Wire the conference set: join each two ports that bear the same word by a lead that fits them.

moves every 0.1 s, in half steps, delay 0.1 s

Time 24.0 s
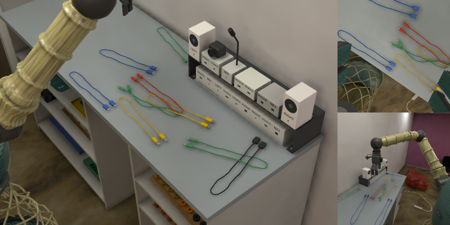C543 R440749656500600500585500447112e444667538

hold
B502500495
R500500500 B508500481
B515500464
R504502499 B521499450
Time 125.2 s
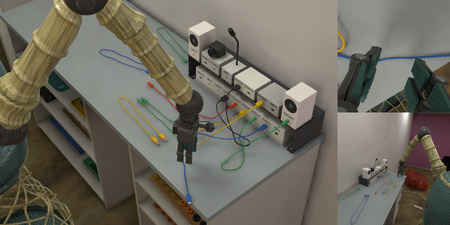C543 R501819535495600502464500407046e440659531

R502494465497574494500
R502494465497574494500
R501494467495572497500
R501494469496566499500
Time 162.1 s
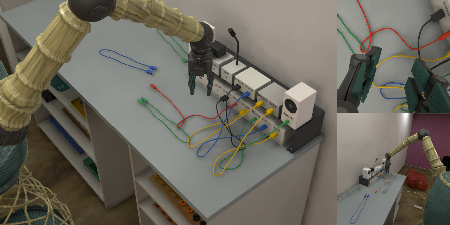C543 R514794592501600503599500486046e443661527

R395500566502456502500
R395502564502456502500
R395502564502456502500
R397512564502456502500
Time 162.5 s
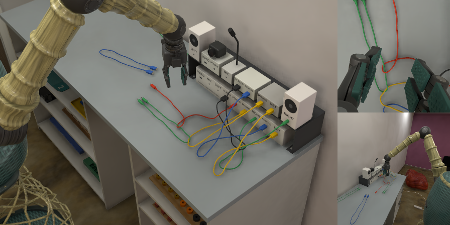C543 R491794606500600503598500520046e438657530

R403532561500456502500e507510529
R423562549500460502500
R451594534502468502500
R475608518502478502500
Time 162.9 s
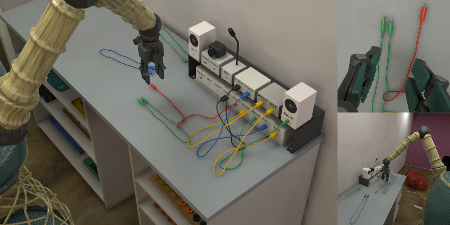C543 R471801619498600503587500550046e438659538

R491604508502488502500
R498584500500492502500
R502558498500494500500
R502532500
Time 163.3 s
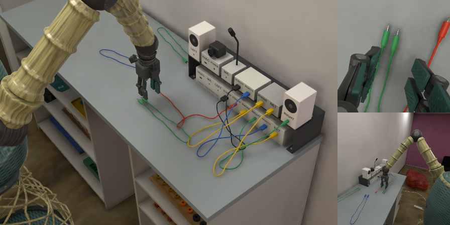C543 R468823621497600503580501560046e447669550

hold
hold
hold
R500500500
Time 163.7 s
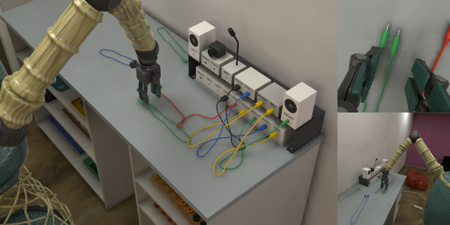C543 R468827621497600504579500561046e448671553

hold
hold
R500500498
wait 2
R500500500
hold
R500502498500500500474
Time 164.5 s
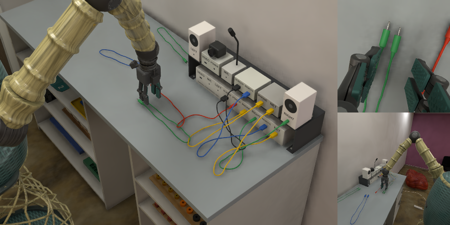C543 R468827621497600504579500561046e448671553

R507510491498498498500
R514518484495496497500
R517526481495496497500
R515530481497498496500
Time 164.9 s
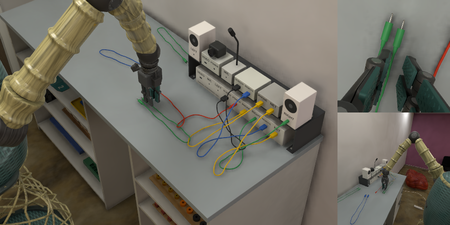C543 R470830618498600502578500563020e448672554

R507528491497498496500
R496522501
R487512510
R484504513
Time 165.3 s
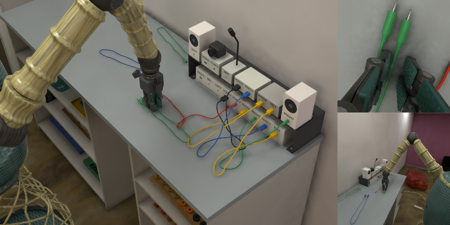C543 R471836617500600500577500564020e449674558

R480502515
R481502517502500502500
R486502514505500503500
R493502509507502505500
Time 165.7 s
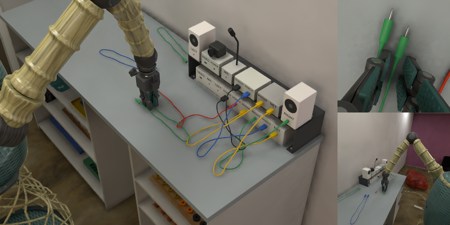C543 R467836620499600501577500564020e448674561

R497502505507502505500
R498504502
hold
hold
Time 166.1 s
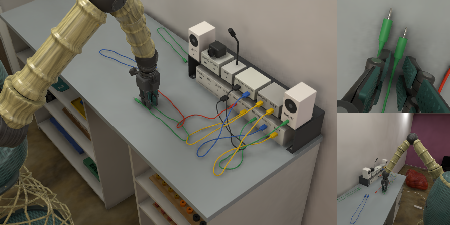C543 R467835621497600504578500563020e450675558

R495504505502498500500
R493504507502496502500
hold
R496504503
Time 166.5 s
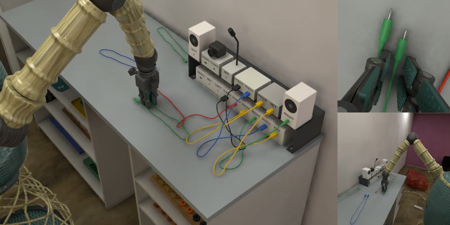C543 R466835621497600504576500565020e450675559

hold
hold
R498504502500500500480
hold
hold
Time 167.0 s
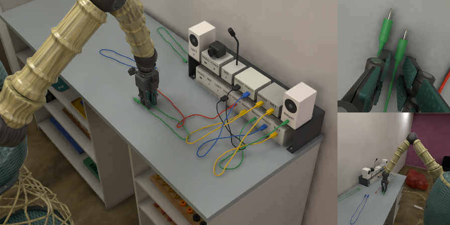C543 R466835621497600503576500565019e450675559

hold
hold
hold
hold
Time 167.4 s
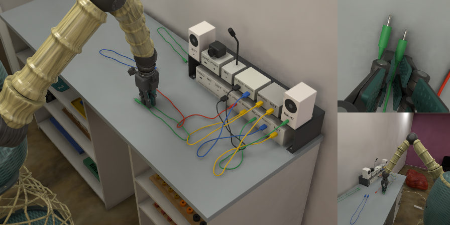C543 R466835622497600503576500565010e450675559

R500488500502502500500
R504474499502506500500
R518464499500524500500
R533462501500542502500
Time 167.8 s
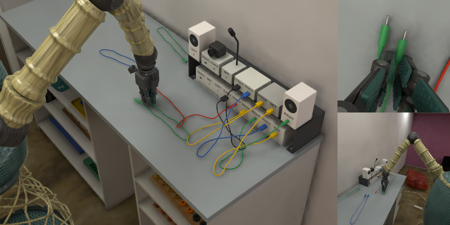C543 R466832622497600504579500561010e449674557

R543468503500556502500
R551474504500564500500
R553476503502566500500
R555476501502568500500
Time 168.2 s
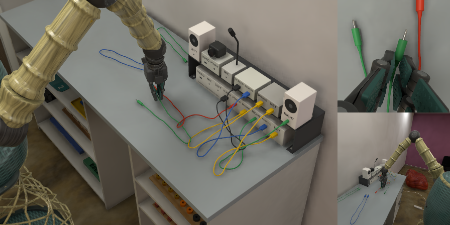C543 R477825622498600506597500522010e446670556

R559478498500568500500
R562482498500566500500
R566486495502566500500
R570490493502566498500
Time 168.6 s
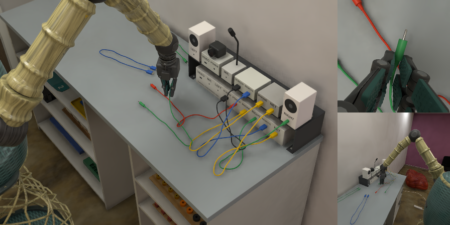C543 R490821622501600506596501472010e442668560

R572496496500564498500
R574506504500562498500
R571520513500554498500
R564528520500542500500
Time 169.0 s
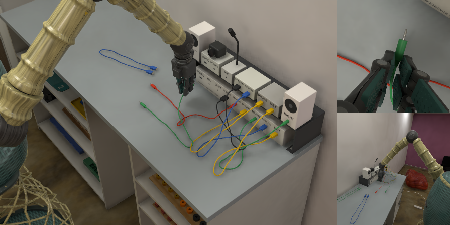C543 R506821621505600505572500430010e441671567

R546526521502526500500
R525520516502514498500
R508510509
hold
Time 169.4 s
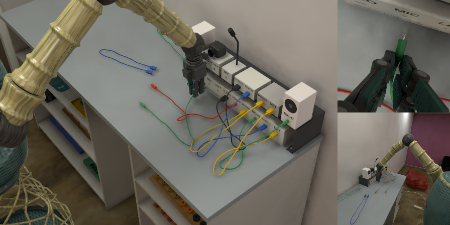C543 R515827625506600505558501419010e445679575

hold
hold
R500500500
hold
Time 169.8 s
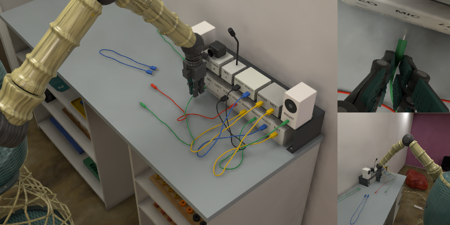C543 R514827625506600505558500419010e445679576

hold
R499500504
R499500508
R501498508
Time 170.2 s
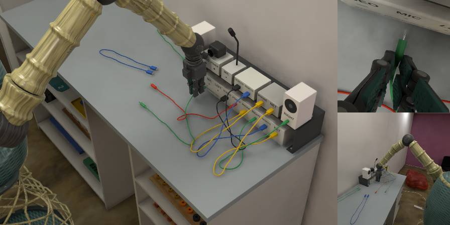C543 R514827625506600505558500419010e445679576

R501498508
R503500506
R505500505
R509500507
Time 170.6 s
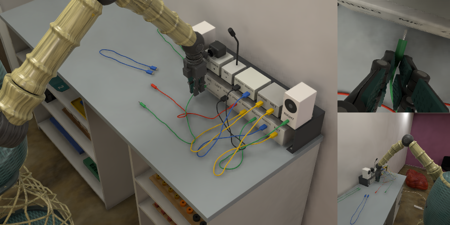C543 R515827627506600505558500419010e445680577

R510498509
hold
hold
R500498500
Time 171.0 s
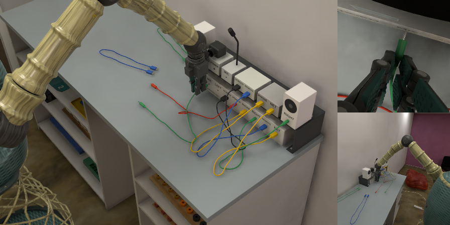C543 R517827628506600505559500419010e446681577

hold
R502498502
R505498505
R510498509
R512498510
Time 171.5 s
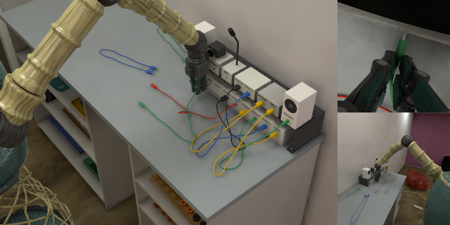C543 R517827628505600504559501419010e446682577

R514498510
R514498512
R518498513
hold
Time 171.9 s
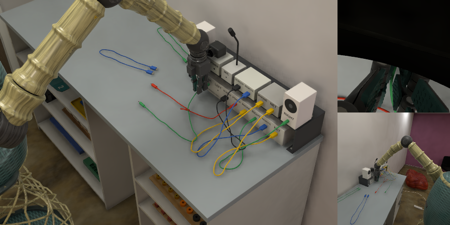C543 R519827630505600504559501419010e447683578

hold
R507500505
R502500502
R500500500
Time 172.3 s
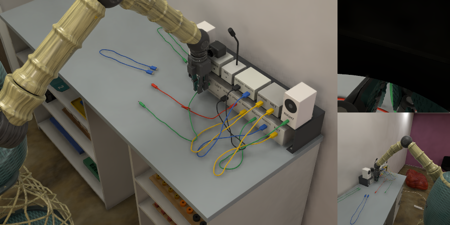C543 R519827630505600504559501419010e447684578

hold
hold
hold
R502498502500500498536
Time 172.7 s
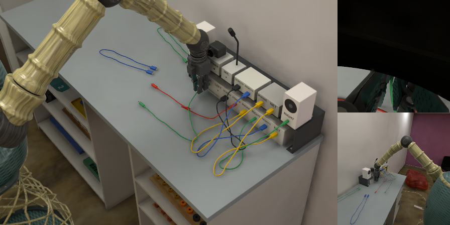C543 R519827630505600505559500419010e447683578

hold
hold
hold
R498500498
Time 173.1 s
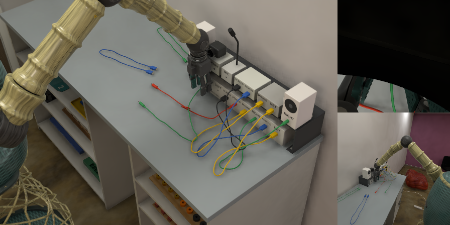C543 R519826630506600504559500419046e446683579

R493488495
R486472490
R478444489500502500500
R472416492500504500500
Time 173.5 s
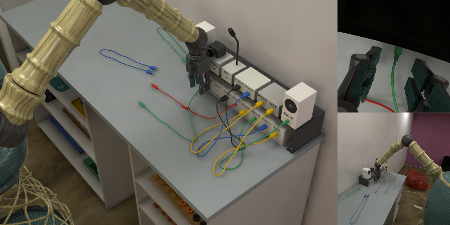C543 R517823629506600504558500419046e445680577

R466396502500508500500
R457390511498512502500
R445408535498524502500
R429438560500540502500
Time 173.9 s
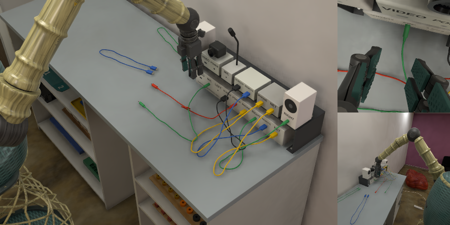C543 R510801630507600504552500414046e432667574

R416470583498548502500
R414490591498552502500
R416500595500552502500e415514585
R416500593500552502500e440512556
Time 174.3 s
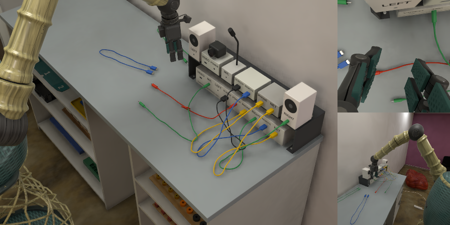C543 R492795648507600501518500402046e412664589

R416500591500552502500e468510530
R416500591500552502500e486508516
R419514588500552502500e501514518
R423532586502552502500e512524522
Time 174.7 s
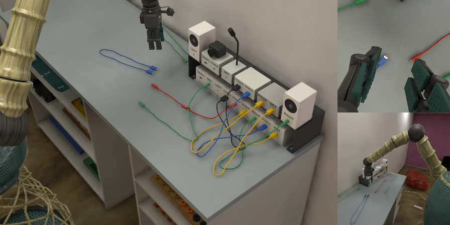C543 R474795668506600498478499402046e403666598

R440566567502544502500e538538522
R462596543502532502500e555550523
R483610519502520502500e560556522
R495606507502512502500e547554527
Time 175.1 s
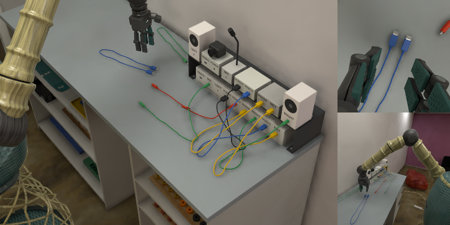C543 R463811681504600497451499413046e409674604

R498580500502506500500e528542524
R498552498500504500500
R500526498
R502508500
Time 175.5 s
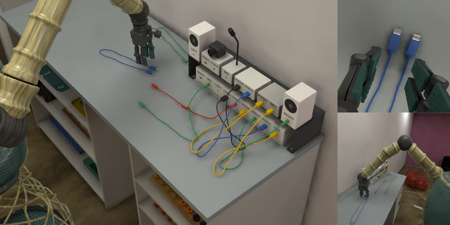C543 R462827681504600497447499415046e416684609

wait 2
R500500500
R500500500500500500479
R497510507502500502500
R494524515505500505500
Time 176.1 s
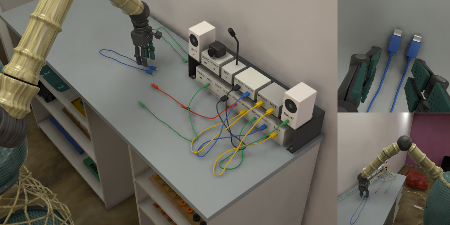C543 R462827681504600497447499415043e416685609

R494534513505500507500
R497536509
R502526500
R509514494
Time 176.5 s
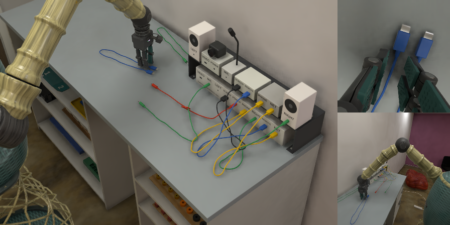C543 R462834684500600500447500415025e420689611

R515506491499500496500
R513504492497500492500
R505502495497500492500
hold
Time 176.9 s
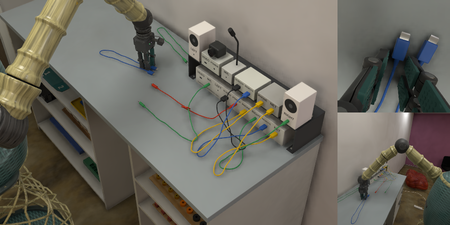C543 R464835682502600499447500415025e420690612

R504504497
hold
hold
hold
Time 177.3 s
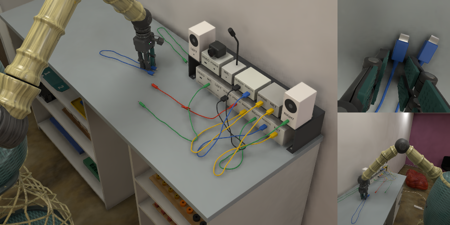C543 R464835682504600498447501415025e419690612

R500504500500500498475
hold
hold
hold
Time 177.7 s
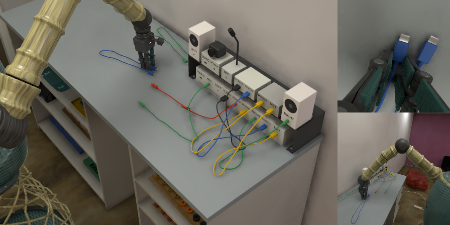C543 R464835682504600498447501415015e419690612

hold
hold
R502488498500498500500
R505472493500494498500
R524464472500480498500
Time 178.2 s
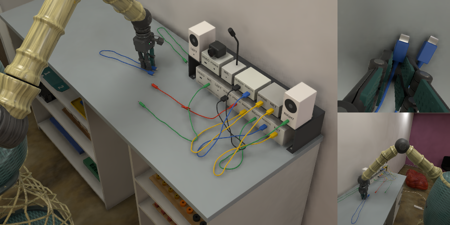C543 R464835682504600498447501415015e418690612

R544464446498462498500
R563468427498448498500e565466424
R571474415498442498500e574468411
R571476411499440496500e572472405
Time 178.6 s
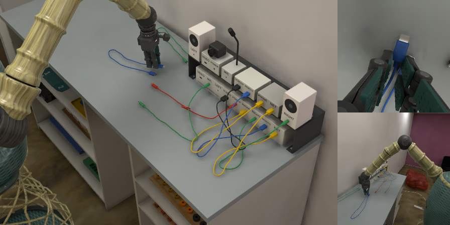C543 R473827672506600499471501404015e426683601

R569476412499440496500
R566478408497442496500
R564482406499444496500
R564490408500448498500
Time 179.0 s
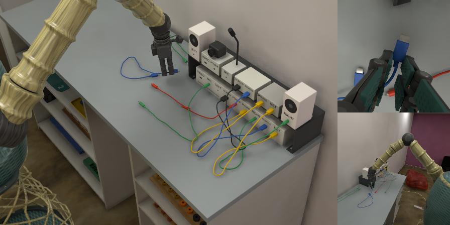C543 R488822652508600502516500401015e440677579

R563498417500450498500e564508398
R564514447500456498500e563526425
R561526478500466498500e556540458
R545528503500478498500e538540488
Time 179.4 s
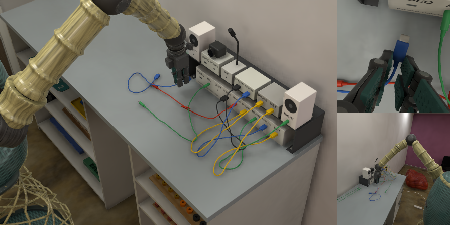C543 R501822635508599506551501414015e454679558

R527522514500488498500e521528503
R510510509e507514507
Re501502504
hold
